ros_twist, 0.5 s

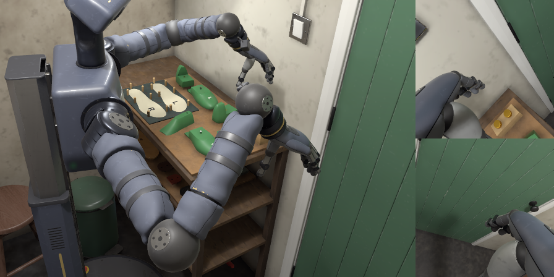R 448 -378 320, 0 0 -100, 100 0 0, 96, tips 15 -12 123, 21 106 124, 4 106 125, -13 107 122, -28 104 102. L 566 116 282, 0 0 -100, -100 -4 0, 96, tips 15 9 124, 21 -104 125, 4 -104 125, -12 -105 122, -28 -103 103. Base. Camera 42 -1061 925, 25 78 -57, 96 -27 5

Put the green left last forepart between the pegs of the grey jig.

right_twist: {linear: {x: 0.000, y: 0.000, z: 0.000}, angular: {x: 0.00, y: 0.00, z: 0.00}}
right_gripper: {position: 0.096}
right_thumb: {thumb_x: 0.000, thumb_y: 0.000, thumb_z: 0.000}
right_index: {index_x: 0.000, index_y: 0.000, index_z: 0.000}
right_middle: {middle_x: 0.000, middle_y: 0.000, middle_z: 0.000}
right_ring: {ring_x: 0.000, ring_y: 0.000, ring_z: 0.000}
right_little: {little_x: 0.000, little_y: 0.000, little_z: 0.000}
left_twist: {linear: {x: -0.037, y: 0.228, z: -0.107}, angular: {x: 0.00, y: -0.01, z: 0.16}}
left_gripper: {position: 0.096}
left_thumb: {thumb_x: 0.000, thumb_y: 0.000, thumb_z: 0.000}
left_index: {index_x: 0.000, index_y: 0.000, index_z: 0.000}
left_middle: {middle_x: 0.000, middle_y: 0.000, middle_z: 0.000}
left_ring: {ring_x: 0.000, ring_y: 0.000, ring_z: 0.000}
left_little: {little_x: 0.000, little_y: 0.000, little_z: 0.000}
cmd_vel: {linear: {x: 0.000, y: 0.000}, angular: {z: 0.000}}
